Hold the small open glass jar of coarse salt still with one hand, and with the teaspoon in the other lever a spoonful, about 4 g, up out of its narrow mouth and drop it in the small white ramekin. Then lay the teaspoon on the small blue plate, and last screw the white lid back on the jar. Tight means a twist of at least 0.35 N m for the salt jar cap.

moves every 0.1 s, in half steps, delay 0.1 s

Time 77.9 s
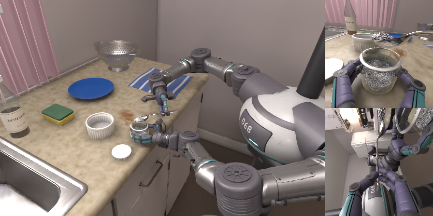C535 R506597392519510402509599511000t500495596i508504596m492503596e543583465 L486614386413514547548500588051t500533595i508470596m492470596e541591316

R493476499508500468500
R490476498507500466500
R490478498505500467500
R488478498505500467500
R488478497505500467500
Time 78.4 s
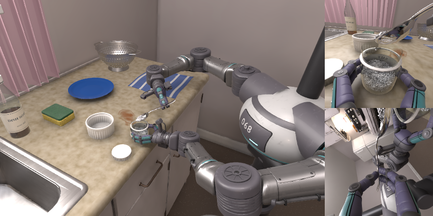C535 R505592392522510403535592518000t500495596i508504596m492503596e541583464 L486614386413514547548500588051t500533595i508470596m492470596e541591316

R488480497505500467500e488506492 Le500498500
R486482497506500469500
R484488498505500467500
R481492497505500467500
R479494496505500467500
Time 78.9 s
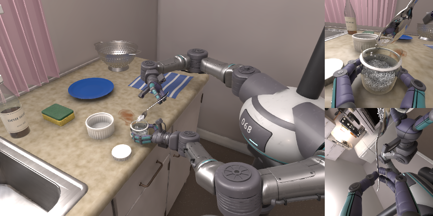C535 R500587391525508404564573523000t500495596i508504596m492503596e536583461 L486614386413514547548500588051t500533595i508470596m492470596e541591316

R479494496506500469500
R481502495506500469500
R481510495505500467500
R481518497505500467500
R483522496505500472500
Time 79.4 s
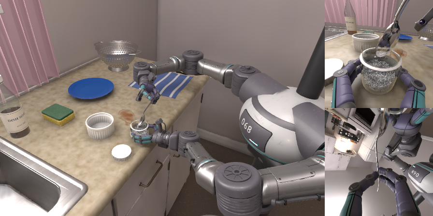C535 R494587390527505404583549526000t500495596i508504596m492504596e531584457 L486614386413514547548500588051t500533595i508470596m492470596e541591316

R488528497504500479500
R493530499503500486500
R500526500500500500500
R507518501497500514500
R512512503496500526500
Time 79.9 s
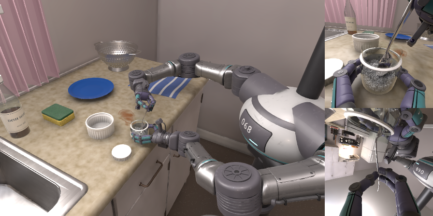C535 R492595389528504404588539527000t500495596i508504596m492504596e530586455 L486614386413514547548500588051t500533595i508470596m492470596e541591316

R514510503495500533500
R514510503495500533500e513510510
R512512502495500533500
R507514501495500533500
R504514500495500533500
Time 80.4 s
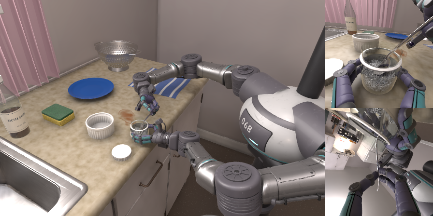C535 R496598390526507404573564524000t500495596i508504596m492504596e533587458 L486614386413514547548500588051t500532595i508470596m492470596e541591316

R507510501495500533500
R512506502494500531500
R514504503494500531500
R517502504494500531500
R519502503494500531500
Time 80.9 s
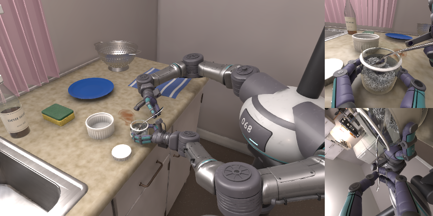C535 R498600391524509403550584520000t500495596i508504596m492504596e536587460 L486614386413514548548500588051t500533595i508470596m492470596e541591316

R519502503494500531500
R519498503496500530500
R519494503495500528500
R517496504496500530500
R516502502495500533500
